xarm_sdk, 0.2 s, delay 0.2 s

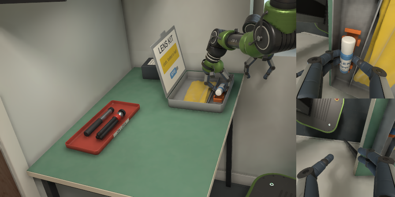R 282 -210 51, 15 8 -99, 88 44 17, 59, tips 0 -39 145, 12 38 146, -12 38 146. L 391 -50 41, -22 -18 -96, 93 26 -27, 24, tips 0 22 145, 12 -19 147, -12 -19 146. Base. Camera -73 1055 668, 54 -69 -48, -82 -57 -11
right.set_servo_cartesian([282.4, -209.7, 51.1, 170.2, 0.0, 116.8])
right.set_gripper_position(400)
right.move_thumb(0.0, -38.7, 145.3)
right.move_index(11.5, 37.8, 146.3)
right.move_middle(-11.5, 37.9, 146.5)
left.set_servo_cartesian([391.1, -50.0, 41.0, -164.5, 6.4, 107.3])
left.set_gripper_position(162)
left.move_thumb(0.0, 22.1, 144.8)
left.move_index(11.5, -19.2, 146.8)
left.move_middle(-11.5, -18.8, 146.4)
base.move(0.0, 0.0, 0.0)

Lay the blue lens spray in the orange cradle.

right.set_servo_cartesian([282.7, -209.7, 50.9, 170.1, 0.1, 116.8])
right.set_gripper_position(403)
right.move_thumb(0.0, -38.9, 145.3)
right.move_index(11.5, 38.2, 146.3)
right.move_middle(-11.5, 38.2, 146.5)
left.set_servo_cartesian([391.0, -50.9, 41.4, -164.5, 6.4, 107.3])
left.set_gripper_position(195)
left.move_thumb(0.0, 25.6, 145.1)
left.move_index(11.5, -22.1, 146.9)
left.move_middle(-11.5, -21.7, 146.4)
base.move(0.1, 0.0, 0.0)
